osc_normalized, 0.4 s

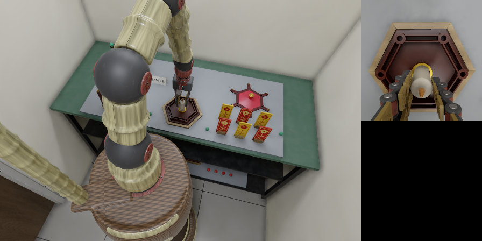R 433 -237 102, -1 0 -100, -38 -92 0, 30. Base. Camera -259 -82 1039, 52 -11 -84, -19 -98 2

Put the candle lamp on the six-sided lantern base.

[-0.005, 0.004, -0.060, 0.000, 0.000, 0.000, 1.00, 0.000, 0.000, 0.000]
